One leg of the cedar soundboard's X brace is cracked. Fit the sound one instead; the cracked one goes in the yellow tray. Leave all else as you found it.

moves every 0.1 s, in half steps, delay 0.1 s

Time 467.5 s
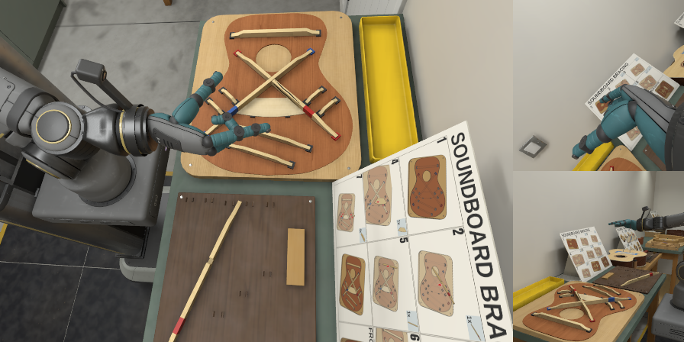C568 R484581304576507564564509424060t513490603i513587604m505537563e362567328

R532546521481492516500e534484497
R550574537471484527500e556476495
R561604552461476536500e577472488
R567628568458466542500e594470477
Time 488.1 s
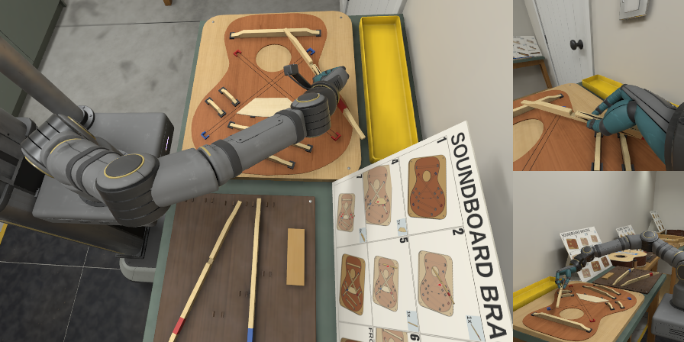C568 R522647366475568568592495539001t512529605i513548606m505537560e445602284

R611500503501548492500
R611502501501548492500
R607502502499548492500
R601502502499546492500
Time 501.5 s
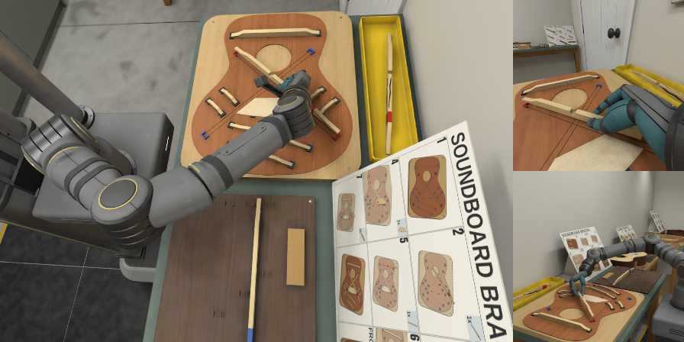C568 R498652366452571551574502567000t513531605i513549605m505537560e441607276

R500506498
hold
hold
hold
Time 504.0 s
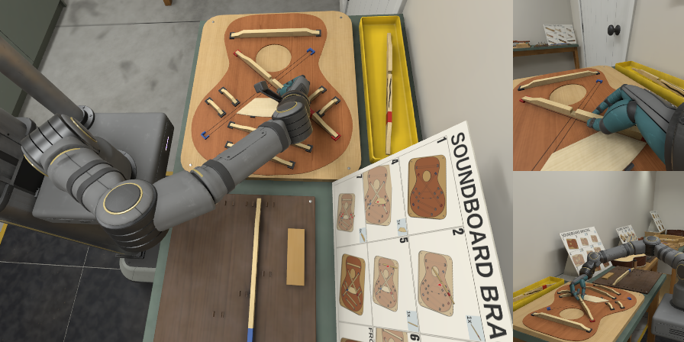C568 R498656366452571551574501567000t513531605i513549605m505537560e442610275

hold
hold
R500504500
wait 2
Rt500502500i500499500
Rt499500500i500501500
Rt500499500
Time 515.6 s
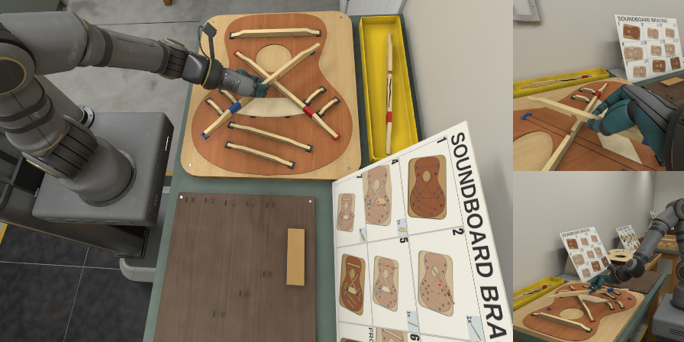C568 R485647364553569548568498427001t513529604i513548605m505537560e411562312

R497522506
R500514500500500500500
hold
hold
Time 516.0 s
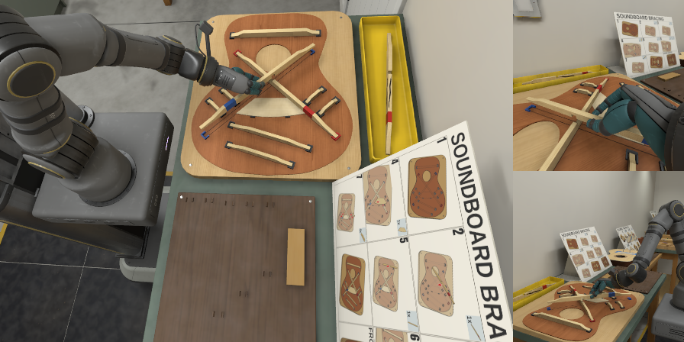C568 R483650367554570547567498426001t513529604i513548605m505537560e417565312

hold
hold
hold
R500502498
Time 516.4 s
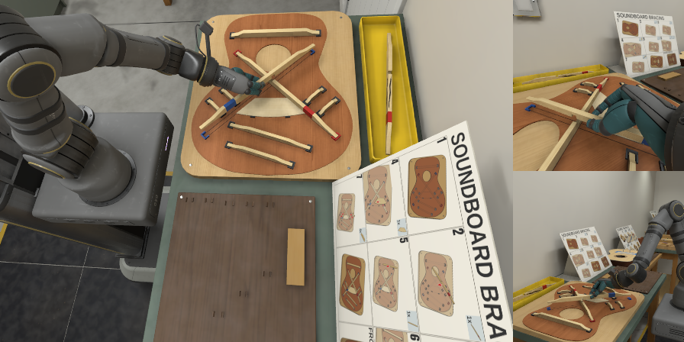C568 R483650367554570548567499426001t513529604i513548605m505537560e417565312

hold
hold
R502502498
hold
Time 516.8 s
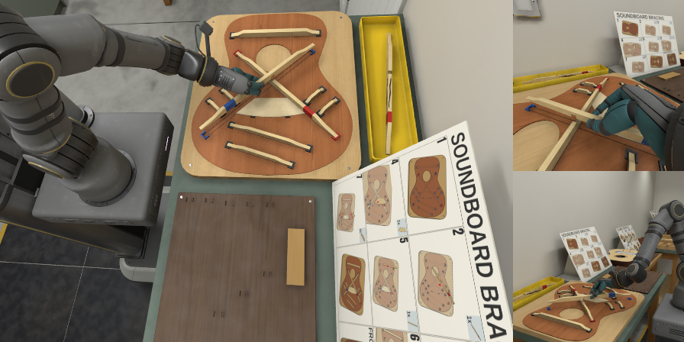C568 R483650367554570548567499426001t513529604i513548605m505537560e417565312

hold
R502504498502496502500
R502506498502494504500
R502506496502494504500
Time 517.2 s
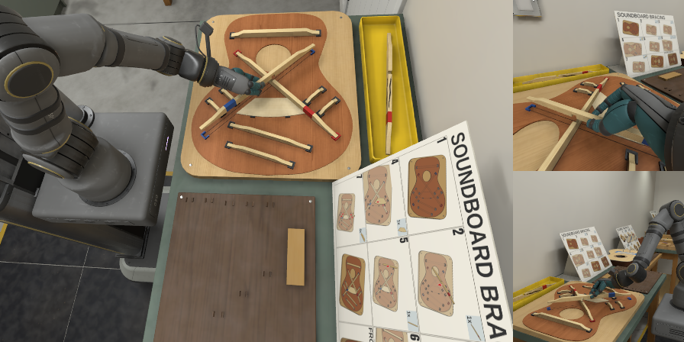C568 R483650367553570549568499427001t513529604i513548605m505537560e416565312

R502508498
R500510498
R500514500
R500516498e519510492
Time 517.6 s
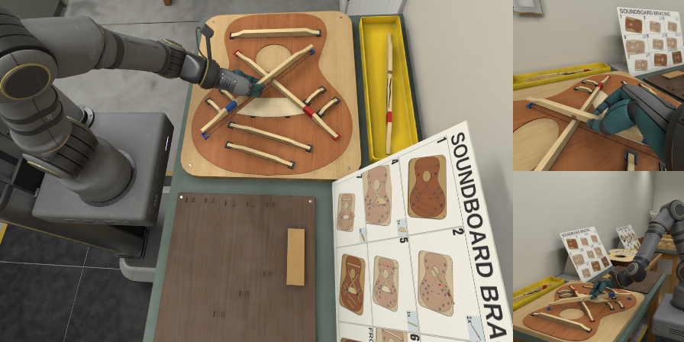C568 R483651366551570550570501428001t513529604i513548605m505537560e416564312

R502518498e521512492
R502518498
R502518500
R502518500
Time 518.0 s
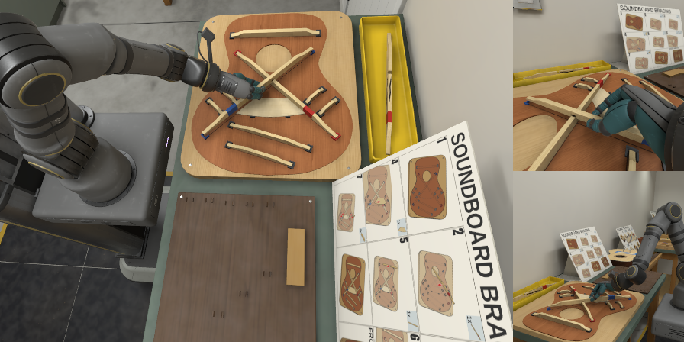C568 R483654366551570550570501428001t513529604i513548605m505537560e420566311

R502516498
R500512498
hold
hold
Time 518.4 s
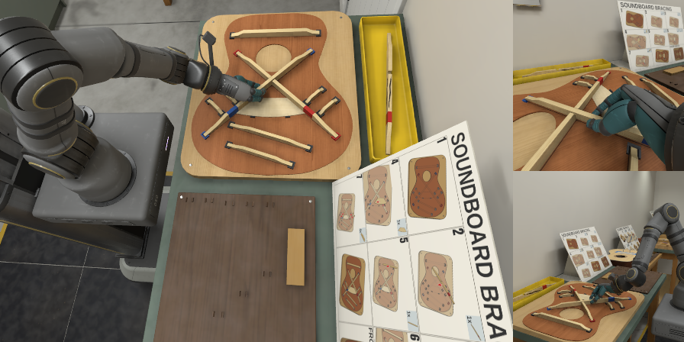C568 R483656366551570550570501428001t513529604i513548605m505537560e423568311

hold
Ri500499500
Rt500501500
Rt500499500i500501500
Rt500498500i500501500
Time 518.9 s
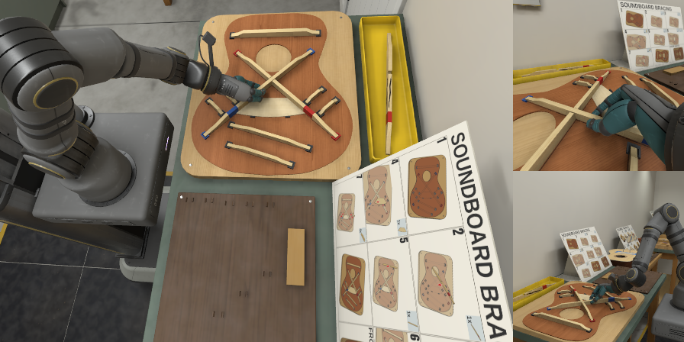C568 R483656366551570550570501428001t513529604i513549605m505537560e423568311

Rt500498500i500502500
Rt500497500i499503500
Rt500497500i499504500m500500501
hold
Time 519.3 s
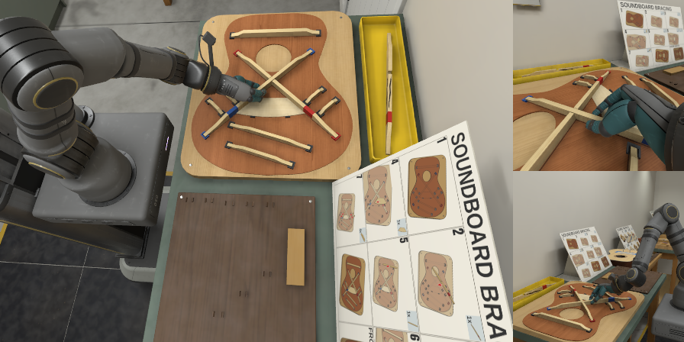C568 R483656366551570550570501428005t513526605i513551605m505537560e423568311

Rm500500502
Ri500502500
Rt500498500i500503500
R500490500
R500474498t500498500
R500450496t500496500i500504500
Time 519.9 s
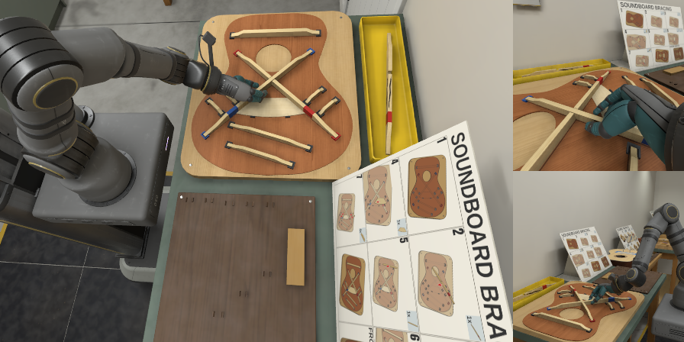C568 R483656366551570550569501428010t513524604i513555605m505537562e422568311

R495436492t500497500i500503500
R493436493t500495500i500506500
R493446493t500498500i500502500
R493454493t500495500i500505500
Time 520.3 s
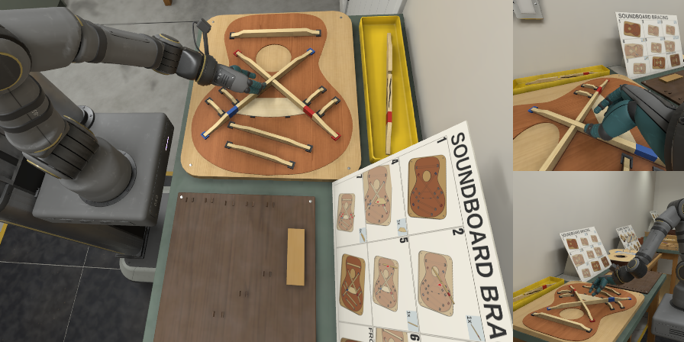C568 R483645365551570550569501428015t513520604i513559605m505537562e405561314

R495454494t500498500i500502500
R495446494t500493500i500506500
R497442494t500498500i500501500
R497448494t500494500i500505500
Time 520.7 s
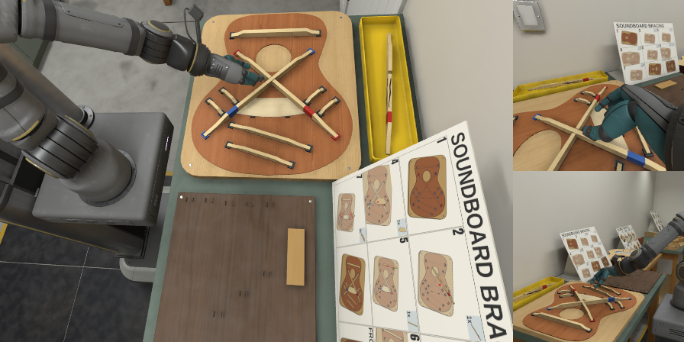C568 R481637365551570550570501428021t513516604i513563605m505537562e382561326

R497464494
R500482496
hold
hold
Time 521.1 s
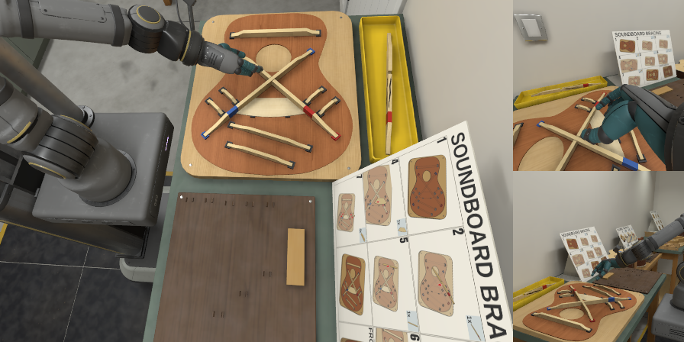C568 R480629364551570550570501428028t512511604i513567605m505537562e376562324

hold
hold
hold
hold
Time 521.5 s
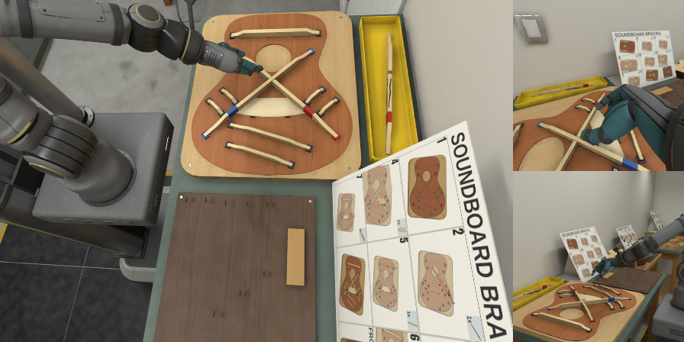C568 R481628364551570550570501428029t512511604i513568605m505537562e376562324

R502504498
hold
hold
hold
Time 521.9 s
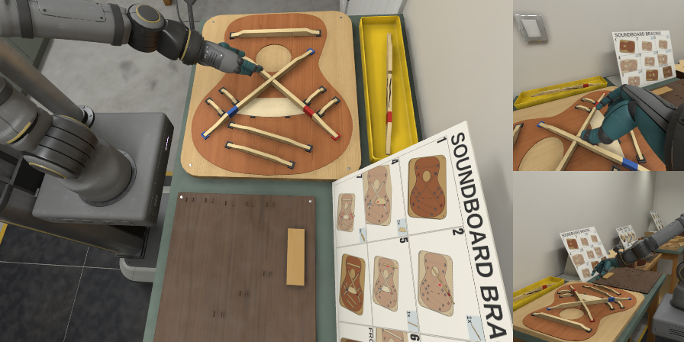C568 R481629364551570550570501428029t512511604i513568605m505537562e376562324

done
